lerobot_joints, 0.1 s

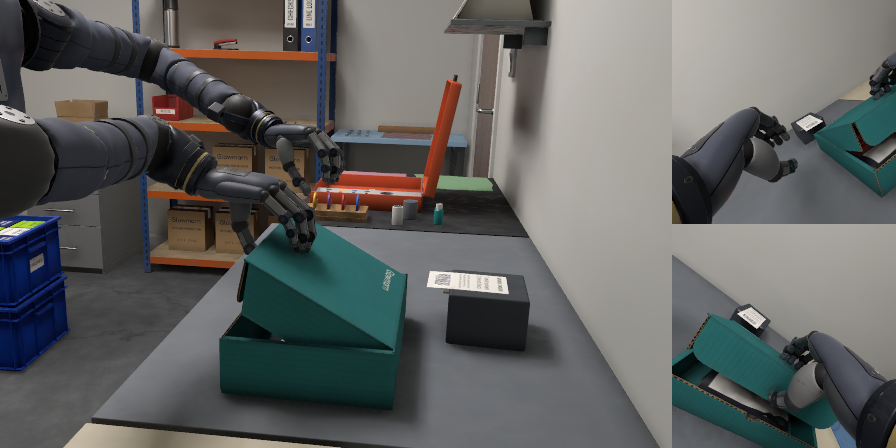R joints 67 21 -94 112 5 -91 93, 538 4 141, 41 1 -91, 91 1 41, 52, tips 15 12 125, 21 79 125, 4 79 125, -13 76 121, -27 76 109. L joints 54 79 -76 117 -1 -10 92, 542 261 186, 43 -39 -81, -81 23 -54, 30, tips 15 -24 125, 21 -69 126, 4 -69 126, -12 -70 121, -27 -71 110. Torso joints 720. Base. Camera 708 -821 386, -12 96 -24, 99 13 3
{"right_j1.pos": 67.3, "right_j2.pos": 20.8, "right_j3.pos": -93.6, "right_j4.pos": 112.4, "right_j5.pos": 4.9, "right_j6.pos": -90.6, "right_j7.pos": 93.2, "right_grip.pos": 54, "right_thumb_x.pos": 14.6, "right_thumb_y.pos": 11.9, "right_thumb_z.pos": 124.7, "right_index_x.pos": 20.9, "right_index_y.pos": 78.6, "right_index_z.pos": 125.1, "right_middle_x.pos": 3.7, "right_middle_y.pos": 79.5, "right_middle_z.pos": 125.3, "right_ring_x.pos": -12.7, "right_ring_y.pos": 75.8, "right_ring_z.pos": 121.5, "right_little_x.pos": -27.4, "right_little_y.pos": 76.4, "right_little_z.pos": 109.4, "left_j1.pos": 53.6, "left_j2.pos": 79.4, "left_j3.pos": -75.9, "left_j4.pos": 116.9, "left_j5.pos": -1.1, "left_j6.pos": -10.3, "left_j7.pos": 91.8, "left_grip.pos": 31, "left_thumb_x.pos": 15.3, "left_thumb_y.pos": -24.2, "left_thumb_z.pos": 124.8, "left_index_x.pos": 20.7, "left_index_y.pos": -69.1, "left_index_z.pos": 125.6, "left_middle_x.pos": 4.0, "left_middle_y.pos": -69.5, "left_middle_z.pos": 125.5, "left_ring_x.pos": -12.2, "left_ring_y.pos": -69.6, "left_ring_z.pos": 121.1, "left_little_x.pos": -27.1, "left_little_y.pos": -71.4, "left_little_z.pos": 109.6, "t1.pos": 719.7, "forward.pos": 0.0, "left.pos": 0.0, "turn_left.pos": 0.0}

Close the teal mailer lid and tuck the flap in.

{"right_j1.pos": 66.8, "right_j2.pos": 20.6, "right_j3.pos": -96.3, "right_j4.pos": 112.2, "right_j5.pos": 1.0, "right_j6.pos": -90.7, "right_j7.pos": 95.5, "right_grip.pos": 39, "right_thumb_x.pos": 15.0, "right_thumb_y.pos": 18.1, "right_thumb_z.pos": 124.5, "right_index_x.pos": 20.4, "right_index_y.pos": 74.5, "right_index_z.pos": 125.4, "right_middle_x.pos": 3.7, "right_middle_y.pos": 78.6, "right_middle_z.pos": 125.2, "right_ring_x.pos": -12.7, "right_ring_y.pos": 74.7, "right_ring_z.pos": 121.4, "right_little_x.pos": -27.5, "right_little_y.pos": 76.2, "right_little_z.pos": 109.4, "left_j1.pos": 71.5, "left_j2.pos": 79.5, "left_j3.pos": -92.5, "left_j4.pos": 115.4, "left_j5.pos": 25.1, "left_j6.pos": -8.0, "left_j7.pos": 64.2, "left_grip.pos": 31, "left_thumb_x.pos": 15.3, "left_thumb_y.pos": -24.1, "left_thumb_z.pos": 124.8, "left_index_x.pos": 20.7, "left_index_y.pos": -68.9, "left_index_z.pos": 125.5, "left_middle_x.pos": 4.0, "left_middle_y.pos": -69.9, "left_middle_z.pos": 125.6, "left_ring_x.pos": -12.1, "left_ring_y.pos": -69.7, "left_ring_z.pos": 121.1, "left_little_x.pos": -27.1, "left_little_y.pos": -71.6, "left_little_z.pos": 109.6, "t1.pos": 719.2, "forward.pos": 0.0, "left.pos": 0.0, "turn_left.pos": 0.0}
